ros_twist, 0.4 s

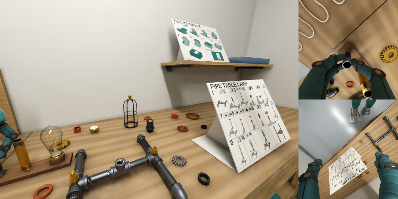R 461 -212 480, 0 0 -100, 0 100 0, 126, tips 0 -75 146, 12 74 147, -12 74 147. L 344 505 78, 0 0 -100, 100 -9 0, 10, tips 0 14 145, 12 -15 146, -12 -11 146. Base. Head 14 15. Camera 199 23 310, 94 24 -25, 25 -97 0

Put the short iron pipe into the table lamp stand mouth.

right_twist: {linear: {x: 0.000, y: 0.000, z: 0.000}, angular: {x: 0.00, y: 0.00, z: 0.00}}
right_gripper: {position: 0.126}
right_thumb: {thumb_x: 0.000, thumb_y: 0.000, thumb_z: 0.000}
right_index: {index_x: 0.000, index_y: 0.000, index_z: 0.000}
right_middle: {middle_x: 0.000, middle_y: 0.000, middle_z: 0.000}
left_twist: {linear: {x: 0.000, y: 0.000, z: 0.000}, angular: {x: 0.00, y: 0.00, z: 0.00}}
left_gripper: {position: 0.014}
left_thumb: {thumb_x: 0.000, thumb_y: 0.048, thumb_z: 0.020}
left_index: {index_x: 0.000, index_y: -0.044, index_z: 0.015}
left_middle: {middle_x: 0.000, middle_y: -0.035, middle_z: 0.013}
cmd_vel: {linear: {x: 0.000, y: 0.000}, angular: {z: 0.000}}
head: {pan: 0.00, tilt: 0.00}
